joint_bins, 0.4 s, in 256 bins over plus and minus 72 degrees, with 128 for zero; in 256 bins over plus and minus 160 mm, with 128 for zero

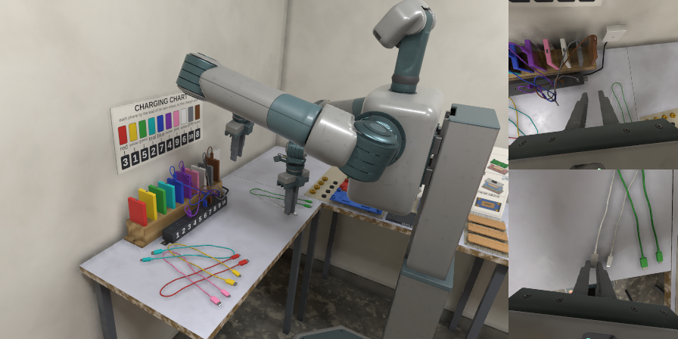R joints 72 37 -105 134 -119 82 121, 380 -140 38, 0 2 -100, -34 -94 -2, 15. L joints 106 9 -111 98 -89 59 -90, 607 -91 231, 21 -19 -96, -2 -98 19, 26. Torso joints 765. Base. Camera -51 961 733, 44 -80 -41, -86 -50 6

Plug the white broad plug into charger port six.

135 141 130 123 138 97 65 1 123 143 129 145 123 117 132 52 128 128 128 128
